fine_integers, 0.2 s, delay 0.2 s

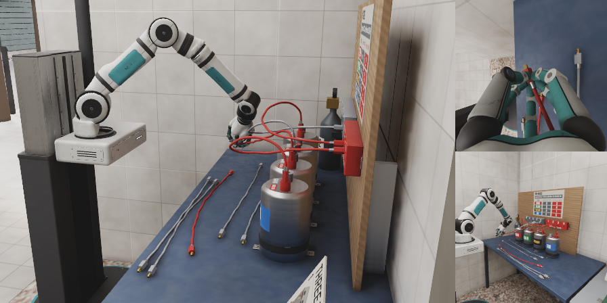R 507 371 124, -29 54 -79, 37 -70 -62, 12, tips 0 -13 145, 12 -4 146, 8 12 146, -9 12 146, -13 -4 146. Base. Camera 867 -1380 635, -21 93 -29, 97 23 0
50685,37142,12423,-24166,-5983,2104,1244,0,-1322,14517,1200,-408,14615,848,1170,14622,-889,1206,14642,-1262,-431,14627,0,0,0

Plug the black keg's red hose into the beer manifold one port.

48969,30841,14963,-24615,-3290,1889,0,0,-354,13935,-487,179,13465,-170,-310,13529,220,-346,13540,499,147,13540,-9,-1,-1
